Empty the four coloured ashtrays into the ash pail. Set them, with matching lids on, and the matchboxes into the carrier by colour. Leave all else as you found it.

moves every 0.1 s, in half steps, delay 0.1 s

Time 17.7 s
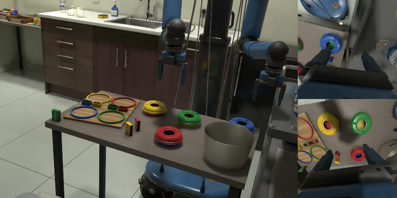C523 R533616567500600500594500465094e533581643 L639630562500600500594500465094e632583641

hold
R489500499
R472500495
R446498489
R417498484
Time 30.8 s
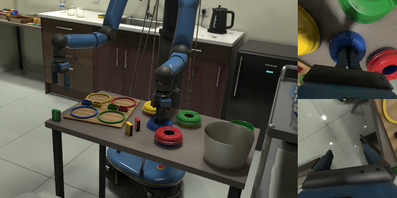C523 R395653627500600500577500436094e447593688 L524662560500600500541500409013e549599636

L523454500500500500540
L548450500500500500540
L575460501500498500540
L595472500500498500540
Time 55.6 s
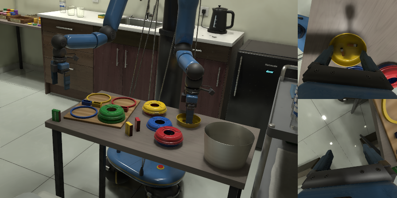C523 R395653627500600500577500436094e447593688 L558661571500600500490500400084e551599651

L501446496500502494500
L504424491499504488500
L509410477498506484500
L517406463499506480500
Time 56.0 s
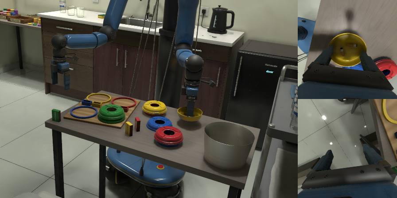C523 R395653627500600500577500436094e447593688 L558648570506600499488500401084e552600648

L526414442498506478500
L532426426496506478500
L540442415496506478500
L544456408496508476500
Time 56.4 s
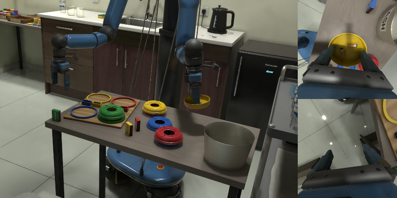C523 R395653627500600500577500436094e447593688 L565629556523597496483500401084e552598631

L549468403495508472500
L549478401493508473500
L548484399493510471500
L551486400492510467500
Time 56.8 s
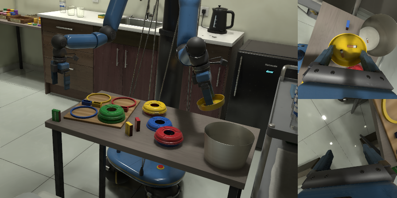C523 R395653627500600500577500436094e447593688 L576623534541591491477500403084e552594613

L549488401489512466500
L547490403489512466500
L542492413487512466500
L536492423485512467500
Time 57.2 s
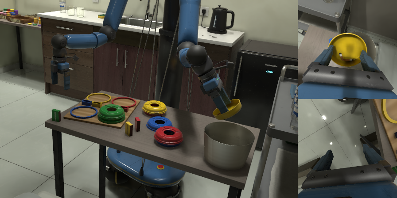C523 R395653627500600500577500436094e447593688 L586620512562576481470501405084e551588601

L528494433485512465500
L522496441485512465500
L515498453485512467500
L509498463485512467500
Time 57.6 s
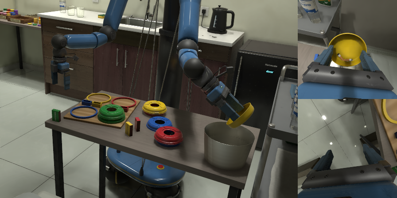C523 R395653627500600500577500436094e447593688 L592619497577555468462500408084e550585595

L502500475483512467500
L496500485483512467500
L490498494483512467500
L486494502482512470500
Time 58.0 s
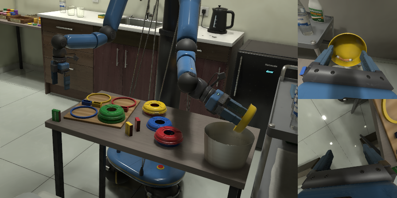C523 R395653627500600500577500436094e447593688 L593619492585529456454500411084e548585596

L485486506482512470500
L486478508481512468500
L484472510479510468500
L484468510480510470500
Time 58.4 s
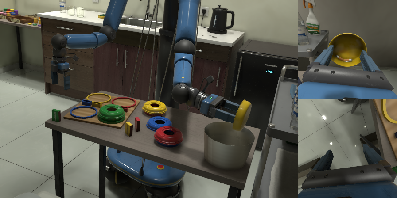C523 R395653627500600500577500436094e447593688 L589615493584501446446500416084e547588600

L486466510480510470500
L488468511480512470500
L488468511478512471500
L487468514476510471500
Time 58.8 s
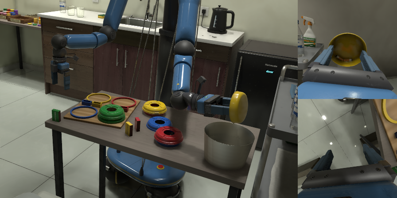C523 R395653627500600500577500436094e447593688 L586608496577474441439500421084e548588602

L487468512476510471500
L488472511478510473500
L494480510482508480500
L496486507486506487500
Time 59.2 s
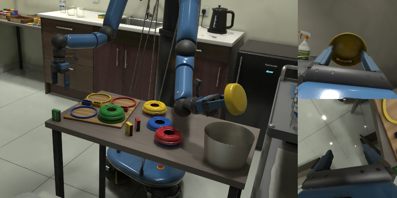C523 R395653627500600500577500436094e447593688 L583602498564449442433500426084e549586597

hold
L500496502
L500498502500500498500
hold
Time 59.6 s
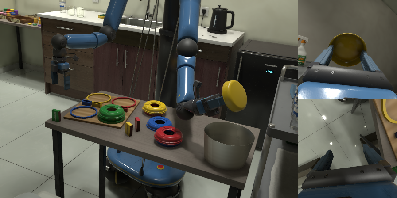C523 R395653627500600500577500436094e447593688 L583601499561444443432500427084e550585595

hold
hold
hold
L500498500
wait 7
L504504499503498505500
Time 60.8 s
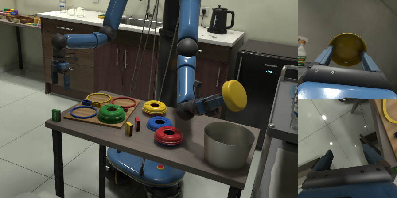C523 R395653627500600500577500436094e447593688 L583601499560444443432500427084e550585595

L505510497509498512500
L508518492518500520500
L510522491521500526500
L507526494522498527500
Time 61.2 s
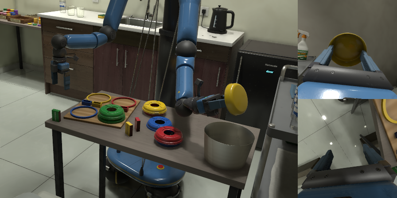C523 R395653627500600500577500436094e447593688 L585604497568460439433499426084e549589603

L503530495523498527500
L496530501524500529500
L489532507522500529500
L479532514522500527500
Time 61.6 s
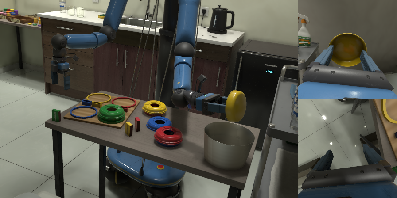C523 R395653627500600500577500436094e447593688 L584611497574487434434497425084e548593611

L472530520523498527500
L466528527524498529500
L457524534524498529500
L448516540524498529500
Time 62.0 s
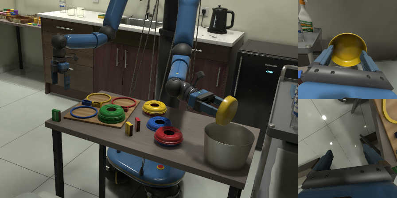C523 R395653627500600500577500436094e447593688 L576618503575516435435497424084e547595618

L440510547524500529500
L431506553524500529500
L424502559522498527500
L420502566522498527500
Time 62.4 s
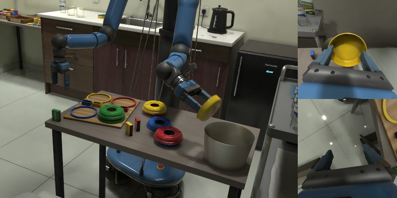C523 R395653627500600500577500436094e447593688 L561619515568543441436496423084e545597625

L417504569523498525500
L417508569521498524500
L417510569519496524500
L417512571518496522500
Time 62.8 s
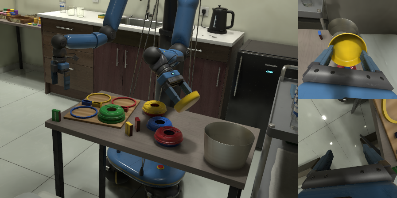C523 R395653627500600500577500436094e447593688 L542621530558564450437496422084e543598629

L418516573518498520500
L418518573518498520500
L419520570517498518500
L419520570515496519500
